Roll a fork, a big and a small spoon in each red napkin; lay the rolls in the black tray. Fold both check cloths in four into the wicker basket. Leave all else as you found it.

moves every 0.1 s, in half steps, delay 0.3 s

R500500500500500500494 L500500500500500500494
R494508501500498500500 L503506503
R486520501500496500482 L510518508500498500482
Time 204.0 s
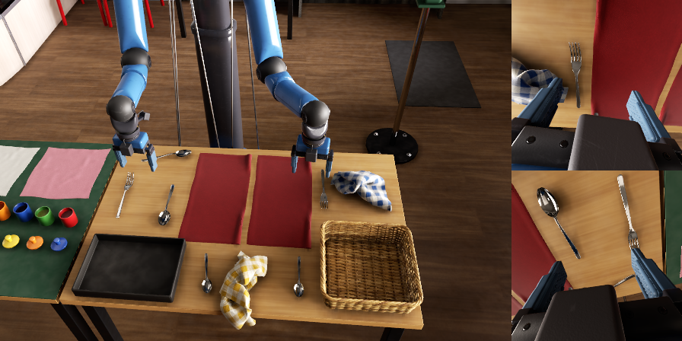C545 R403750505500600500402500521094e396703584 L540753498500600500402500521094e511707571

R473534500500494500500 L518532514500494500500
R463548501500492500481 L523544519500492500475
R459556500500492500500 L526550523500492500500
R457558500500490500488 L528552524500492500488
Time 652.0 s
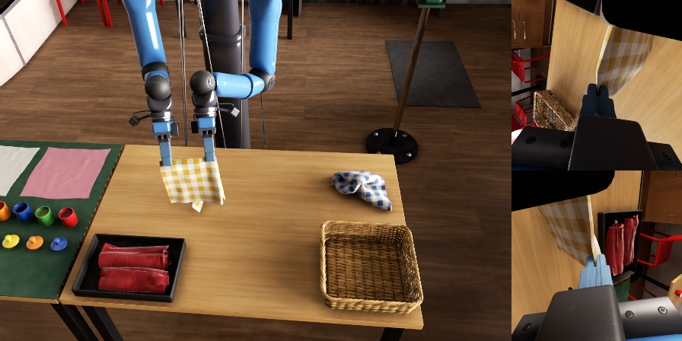C545 R430737493506581442509442419002e407723597 L463737496506581442491558581004e502725587

R503502505501506485500 L501486498501506487500
R504504507501508479500 L501478496500510482500
R506506509500512473500 L501474494499512478500
R508506508499514469500 L501474494500512475500
R510506508501514469500 L501476494500514475500
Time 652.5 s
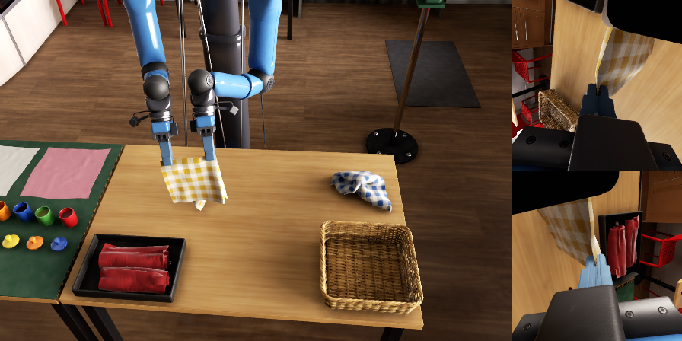C545 R431738494512581442499442419002e406724598 L463734496510581442500559581004e500725585

R510504506501512471500 L501478494500512475500
R511506503501510471500 L501478494501510477500
R513508501499510469500 L501480494501510477500
R513508501499508471500 L501482494501508477500
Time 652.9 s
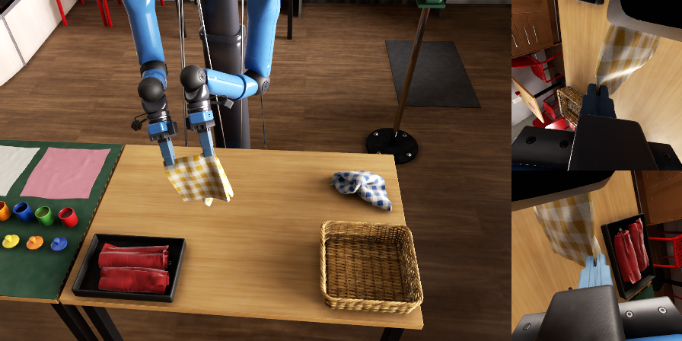C545 R432739495522577440480444420002e404724602 L463730494518578440516557580004e498724582

R512508499499506471500 L501482494501506477500
R514508497499504471500 L501484494499504478500
R518508496499502471500 L501484494499502478500
R519508495497500472500 L501486494499502478500
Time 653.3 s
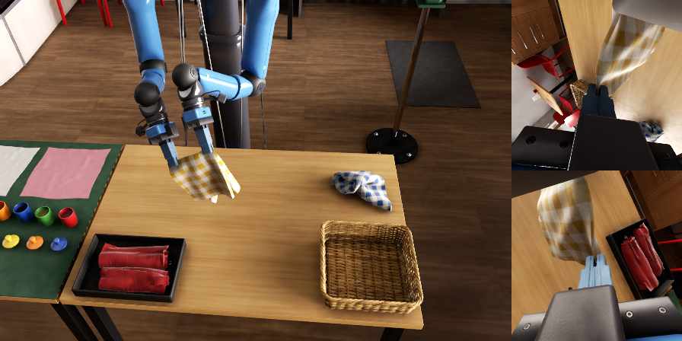C545 R435741495535570438463450422002e403725606 L463725493528574439531553579004e494724579

R521510495497498472500 L501486494497500478500
R523510492497498472500 L501488494497500478500
R525510492497500472500 L501488494497500478500
R525510492497498472500 L501488494497498478500
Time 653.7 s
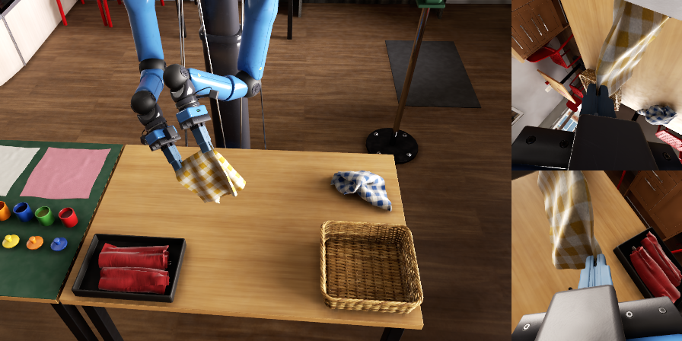C545 R440743494551558437451459423002e402725609 L463722491541567438542547578004e489722576

R522508490496498474500 L501490494497498480500
R520506489497500478500 L499494496498500484500
R517506492498500484500 L500496498499500488500
R511504495500500490500 L501496498500500490500
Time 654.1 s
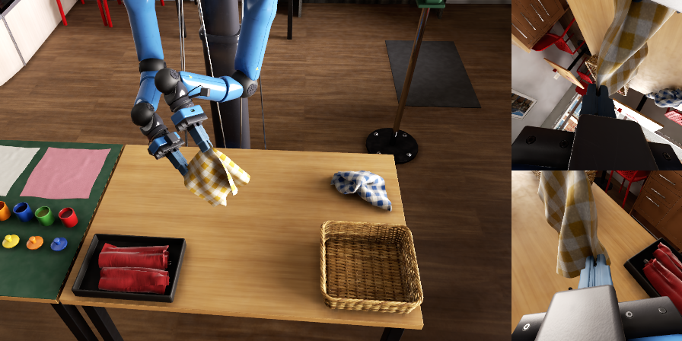C545 R445745492561546436445467423002e402725609 L463719490550559437548542577004e487722575

R506500499
R502500501500500498500
hold
hold
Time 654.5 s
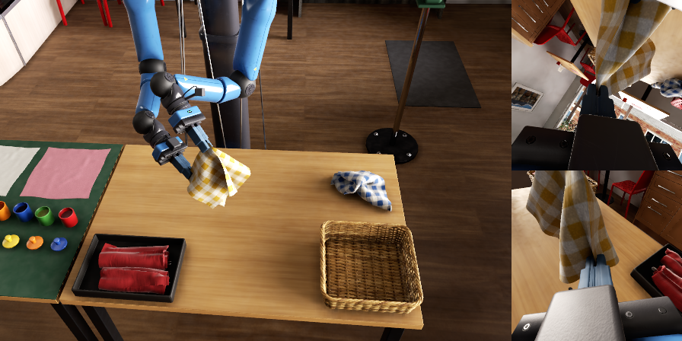C545 R448747490566539435441472424002e402725608 L463719489555554436551538577004e485721574

hold
hold
hold
hold
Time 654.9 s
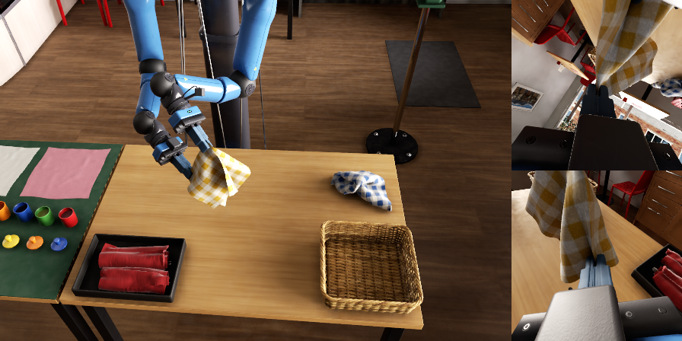C545 R448747491566538435441472424002e402725608 L463719489555554436551539577004e485721574

hold
hold
hold
hold
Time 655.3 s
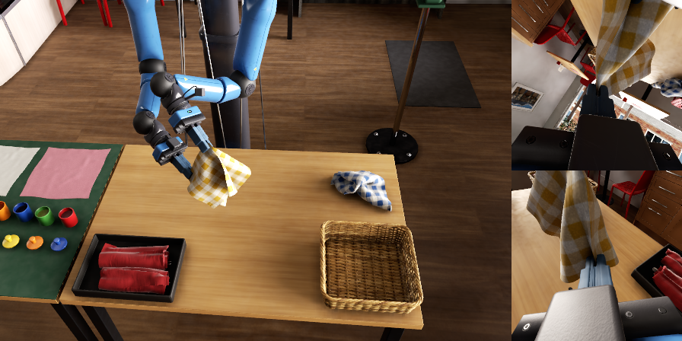C545 R448747491566538435441472424002e402725608 L463719489555554436551539577004e485721574

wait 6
R497496503504502507500 L500502500503502503500
R491492506505504513500 L498504500504504509500
R486488510507504521500 L496508501506506515500
R480486511510506524500 L494510501507508521500
R476486510510506526500 L492510500507508521500
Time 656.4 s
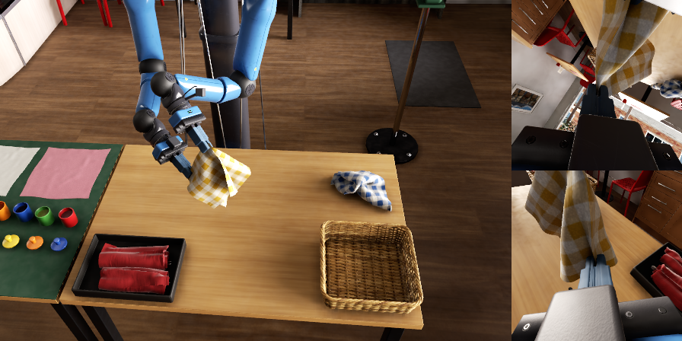C545 R447746491563543435442471424002e402725609 L463719489553557437551539577004e486721574

R472486511509506529500 L491512498509508520500
R470486511509506529500 L487512499509508520500
R468488512511506528500 L485512499507508521500
R464488513511508528500 L484512500507508521500
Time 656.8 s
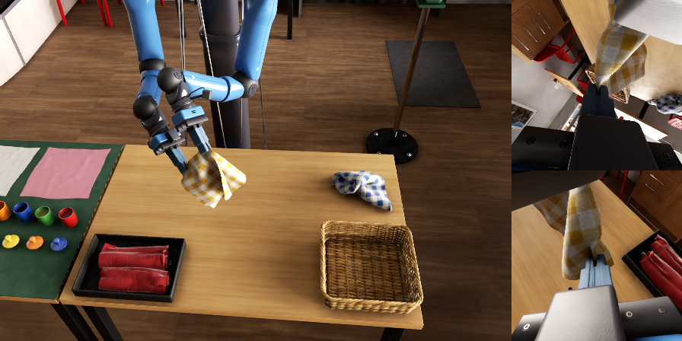C545 R442743493552557436444466424002e402725609 L462721489541566437549542577004e487722574

R462488513510508526500 L484510500509510520500
R462490513510510526500 L482510500511512520500
R460490514512514526500 L479512499511516518500
R458490512512516524500 L477512497511518518500
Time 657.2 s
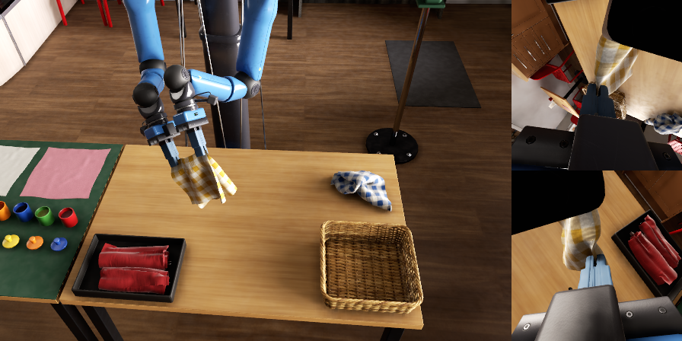C545 R434740497532573440448460424002e403725606 L458725489524577441547545576004e489722574

R454492513514520523500 L471510499511520518500
R446492515513524521500 L453510495511524518500
R434492518513526521500 L435510493512526516500
R422494519515526521500 L416510491514528515500
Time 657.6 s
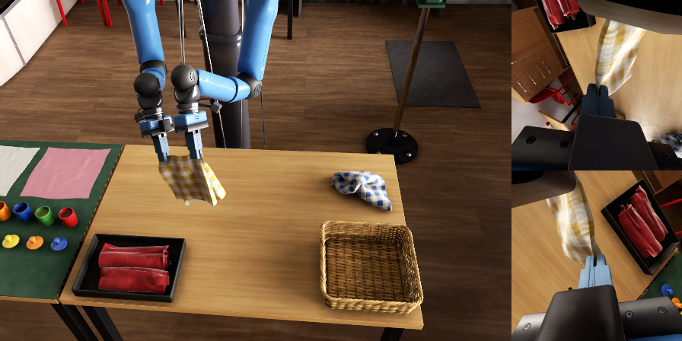C545 R424738500510583445447458426002e404724603 L452727489505584446550545574004e491722573

R418492518515528519500 L401510489512530516500
R416492518512530516500 L394510488512530514500
R418494520512530516500 L394510488511530512500
R425494520512528514500 L399510489511528510500
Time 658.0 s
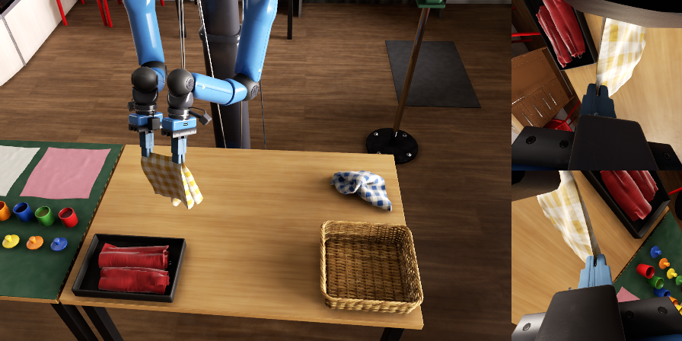C545 R410737504490588454440458432002e404724600 L437729487487588454559544568004e488720569

R432494518511524512500 L409512491509526510500
R446496515511522510500 L426514493508522508500
R464498513508518508500 L447516494507518504500
R484504512505514505500 L473520498505514503500
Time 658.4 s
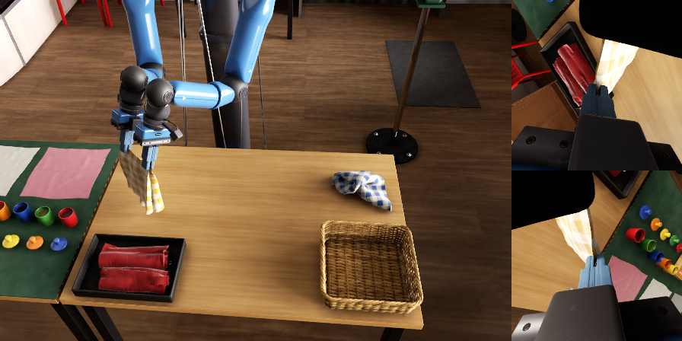C545 R391735509471590468430457444002e403723597 L412733485469590468570544557004e477714559

R500512510504510501500 L497524505505510503500
R513526513 L513532513
R523538517502500500500 L522538515501500498500
R527544520501498498500 L527542520499498496500
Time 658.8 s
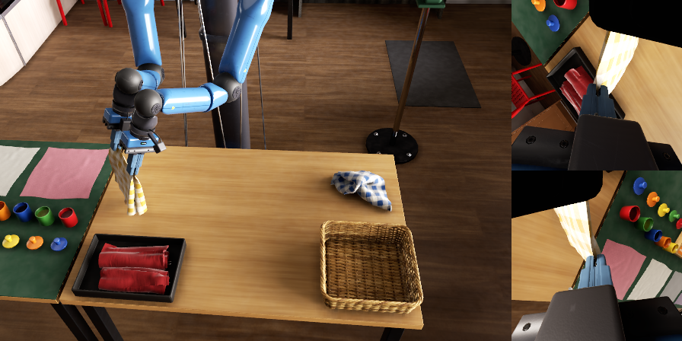C545 R386736511464590476426457449002e403723595 L405736485464590476574543551004e474711556

R529546520499496496500 L530542522499498496500
R527542520499498496500 L528538522501498496500
R527534520501498496500 L527532520
R530528522 L530528522
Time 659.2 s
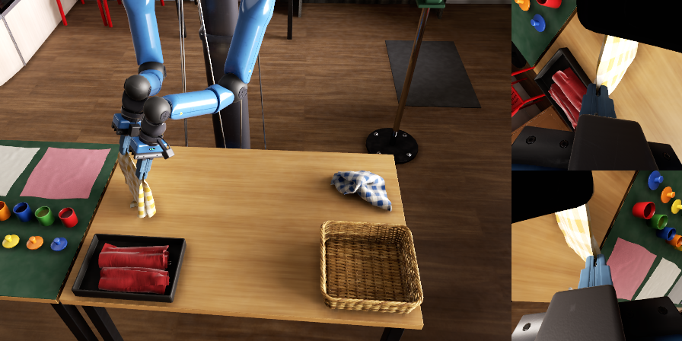C545 R392746516466591477425458448002e403724602 L411746489466591477575541552004e480716561

R530528524 L532528521501500498500
R532526523501502498500 L532528523
R532528523 L530530524
R530532524 L530532524501500498500
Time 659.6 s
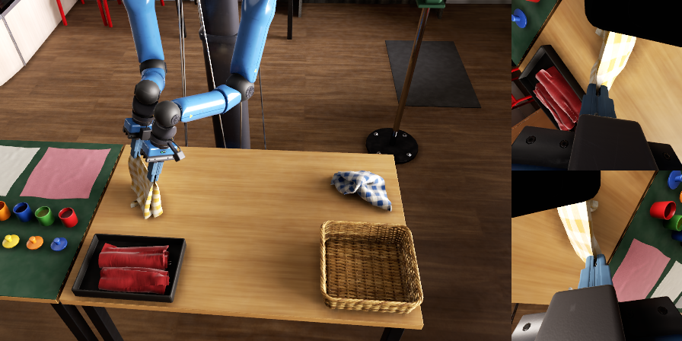C545 R398752520467592477425460447002e403725607 L416752493467592477575540552004e484718565

R530536524501500498500 L532534523
R532538523503500497500 L532536523501502498500
R532538523503500497500 L532540523501502498500
R532538523501500496500 L532540523503500497500
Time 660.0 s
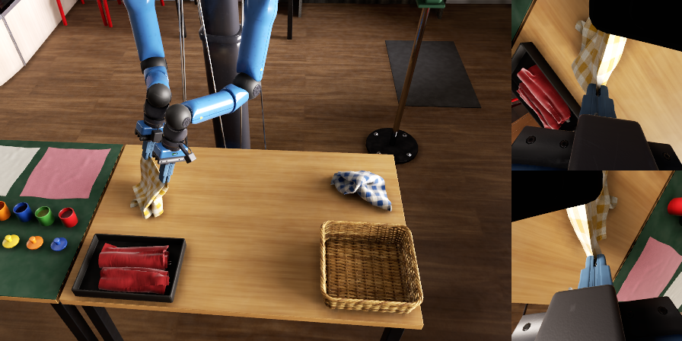C545 R405759525468592478424461448002e403725612 L424759498469592478576538553004e490721571

R532538523501500496500 L530538524503500497500
R530538524503500497500 L530538524501500496500
R528536522503500495500 L530536522501500496500
R527532520 L527532520503500497500
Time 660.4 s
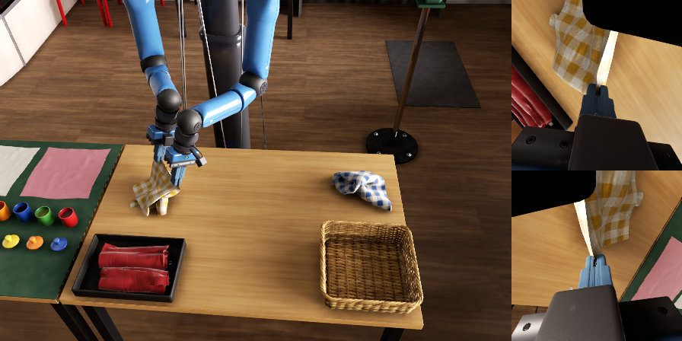C545 R413769530470593479423464447002e402726616 L432769503470593480577536553004e496724579

R527530518501500496500 L527530520503500497500
R525530519503500495500 L527530520501500496500
R525528519503500497500 L525528517501500496500
R523524517503500497500 L520526516
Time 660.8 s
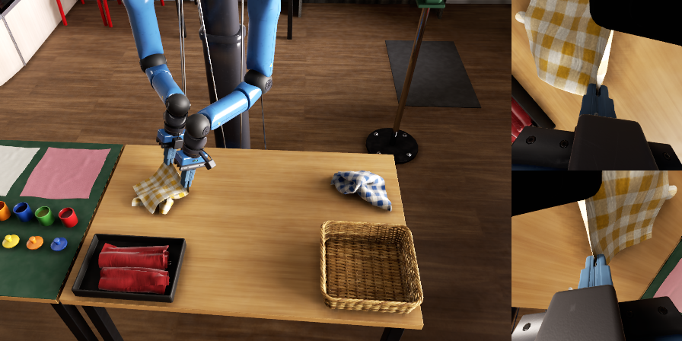C545 R419777535473594481422467447002e401726618 L438777508473594481577533554004e500725584

R518520514 L518520514501500498500
R513514509501500498500 L513514511
R510510506 L508508506502500500500
L505504503
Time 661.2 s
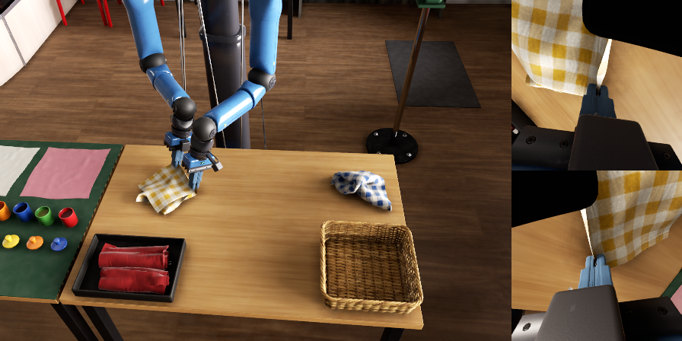C545 R424782538475595483422469446002e400725618 L443783511475595482578531554004e503725588

hold
hold
hold
R500500500500500500510 L500500500500500500510
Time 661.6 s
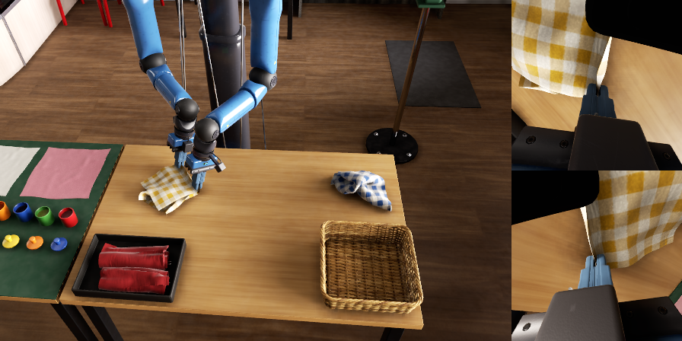C545 R426784539475595483421470446002e400725618 L444784512475595483578530555004e504725588

R500498500500500500515 L500498500500500500513
hold
R500496500500500500520 L500496500500502498518
R500492502 L500492502
R501486504501500498510 L500486502501500498503
R503474503503500495500 L503476505503498495500
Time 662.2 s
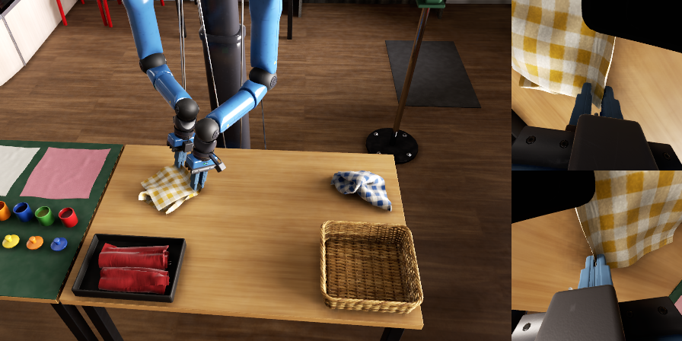C545 R426783539475595483421470446015e400726618 L444784512476596483578530554022e504725588

R505466505505498495503 L506464509505498495503
R505462505504496493500 L508462508505498495500
R503464503504496493500 L509464504506496492500
R502472501507492494500 L509470502506492492500
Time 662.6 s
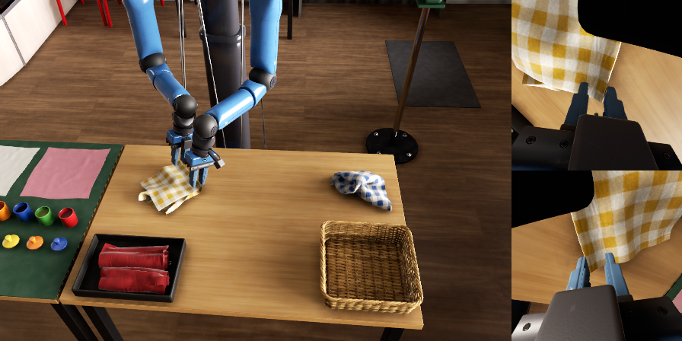C545 R426779539478596484421473445028e400725618 L445779513478596484579527555028e504725588

R499478496507488494505 L508478500505488495505
R497482488505484495500 L508482498505484495500
R496482482503480495500 L512482497505480495500
R494482477503478497500 L513484495503478497500
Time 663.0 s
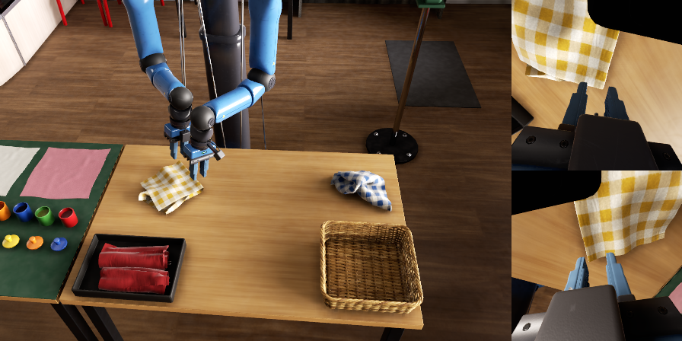C545 R427772540484598487423479440033e400725618 L447772514484598487577521560033e502725587

R491482471503476497505 L513484495503476497505
R490484467503472497500 L515484494503472497500
R490486465503472497500 L516486496503470497500
R489488464504470499500 L515488494503470497500
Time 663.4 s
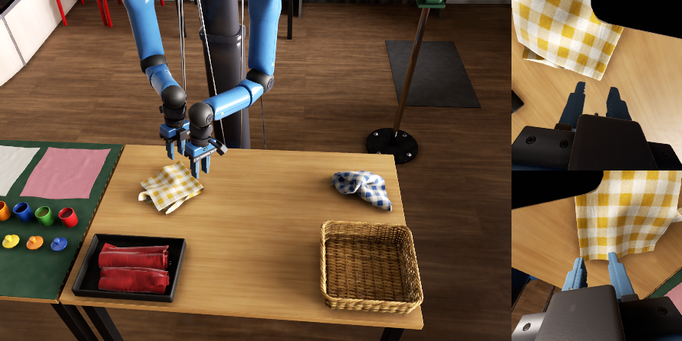C545 R425768535490599488434484426038e402726614 L450768513489599488566516574038e501725584

R491488461502468500505 L513488495503470497505
R491490461502468500500 L513490495504468499500
R491490461502468500500 L511490495502468500500
R491492463502468500500 L509492496502468500500
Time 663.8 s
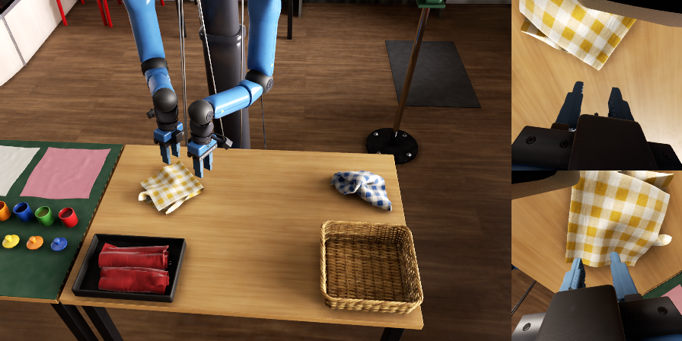C545 R423765527494599489453487412043e404725608 L453765512494599489547513587043e500725583

R490494465502468500505 L507494496502468500505
R492496467502470500500 L503498495502470500500
R494496468502472500500 L501498496504470499500
R495498470502472500500 L499498496504472499500
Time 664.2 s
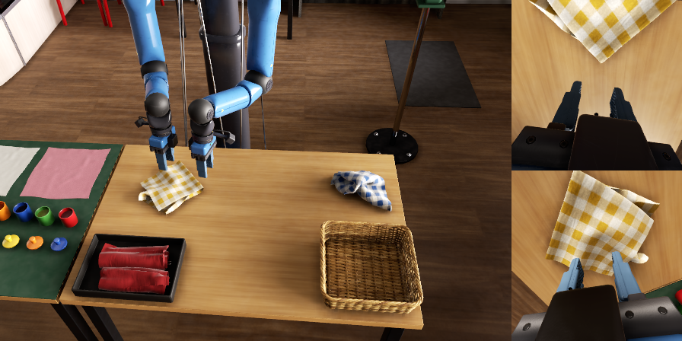C545 R420763518497599490477489403048e405724600 L455763511497599489523511597048e500725582

R495500470502472500504 L499500496502474500504
R497500472502474501500 L498502499502474500500
R497500472502476501500 L495500497502476501500
R497500472502478500500 L495500495502478501500
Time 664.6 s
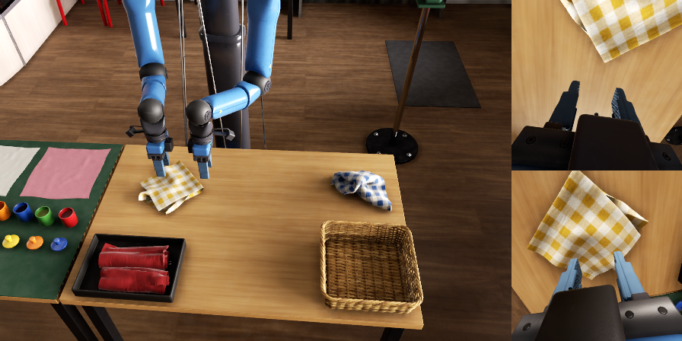C545 R419763512500600491496491400052e405723595 L455763510499600491504509600052e498724580

R497500472502478500505 L495500495504478501505
R499500471502478501500 L493500498504478501500
R502502473502480501500 L491502496502480501500
R502502473502480501500 L491502496502480501500
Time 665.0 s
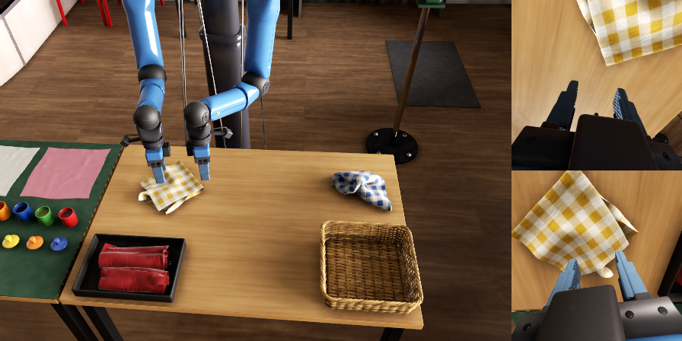C545 R418763505501600493517493402057e406720586 L454763509500600494483506598057e497724577

R502502473502480501504 L491502496502480501504
R502502473502480501500 L489504497502480501500
R502504473502480501500 L487506497504480501500
R501506471502480501500 L485506495504480501500
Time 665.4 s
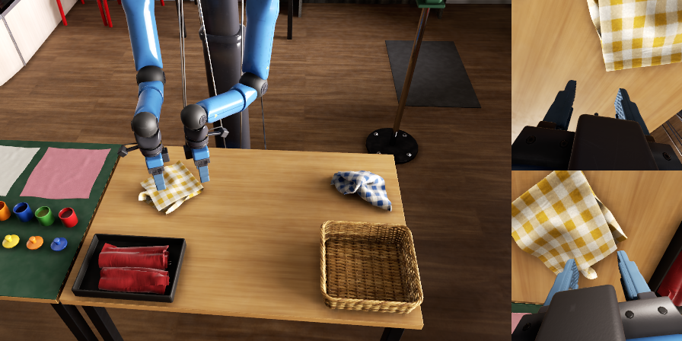C545 R418764499501600496532496405061e407717579 L452764508500600496468504595061e495723575

R502506473502482501504 L485506495502480501504
R502506475502482501500 L485506495502482500500
R503506479502484500500 L487506497502484500500
R503504485502488500500 L489504498500488502500
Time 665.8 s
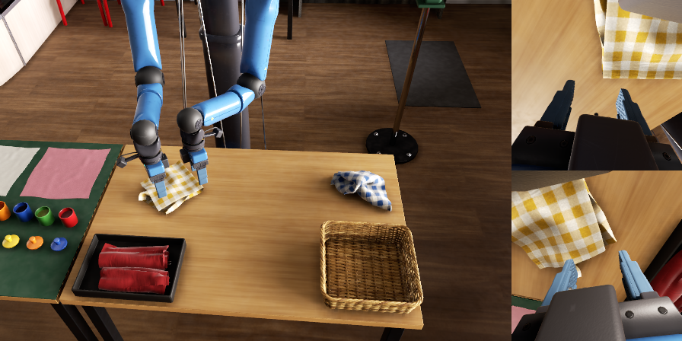C545 R419765493500600498545498411065e407715574 L449765507500600498455502589065e493722573

R502502491500492500500 L492502500500492502500
R501500494500496500500 L496500499
hold
hold
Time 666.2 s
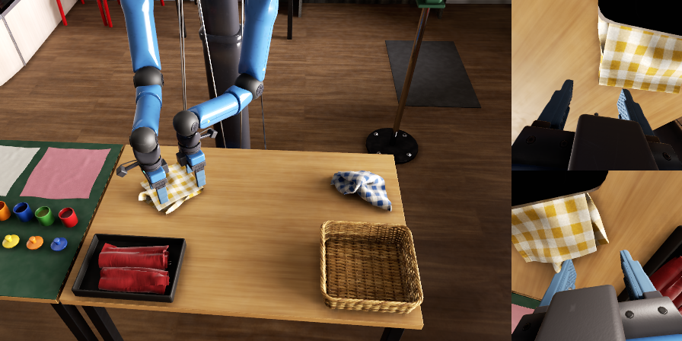C545 R419766489500600500554500416065e408712568 L447767507500600499445500584065e492722572

hold
R500504502 L500504502
R500518502e500518502 L500518502e500518500
R500534500e500536500 L500534500e500534498
R500542500e500544500 L500544500e500542498
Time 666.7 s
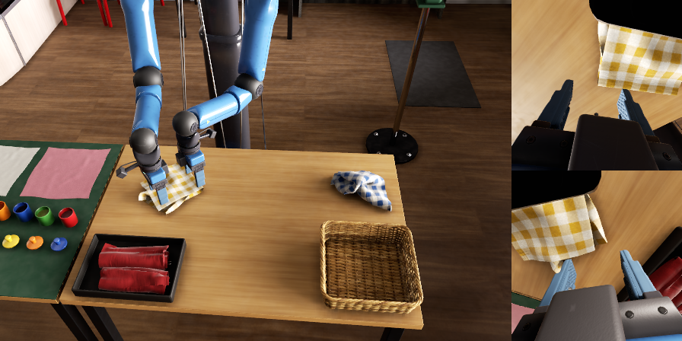C545 R419767488500600500555500417065e408711567 L446767506500600500445500583065e492722571

R500542498e500542500 L500542498e500540498
R500536500e500540500 L500536500e500540498
R500520502e500528500 L500520502e500528498
hold
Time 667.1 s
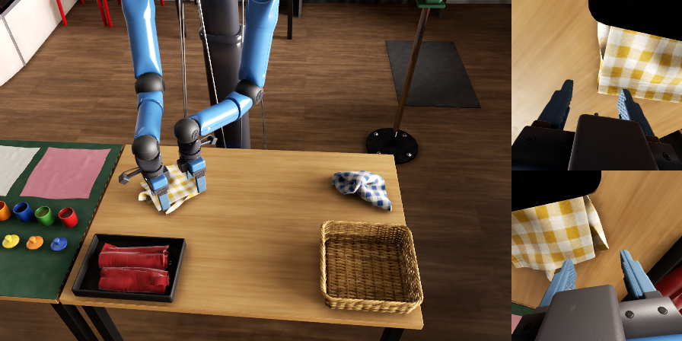C545 R419775488500600500555500417065e408717568 L446775506500600500445500583065e492728571

hold
L500500500
hold
hold
